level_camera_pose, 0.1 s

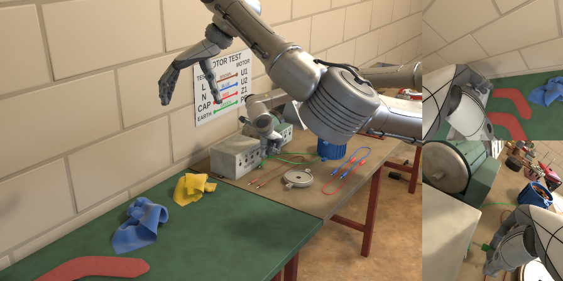R 208 773 1546, -12 99 1, 73 8 68, 0, tips 18 43 122, 19 62 123, 7 49 68, -11 46 60. L -51 321 965, 0 100 0, 100 0 -7, 104, tips 9 10 133, 25 -112 135, 6 -113 135, -11 -113 131. Camera 833, -1 41 91, 100 2 0
R552693637488599501573508568000t500500500i500500500m500500500r500500500 L487580491500600500600500493104t500500500i500500500m500500500r500500500

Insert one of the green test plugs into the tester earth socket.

R552694637489599502573507568000t504531481i507469478
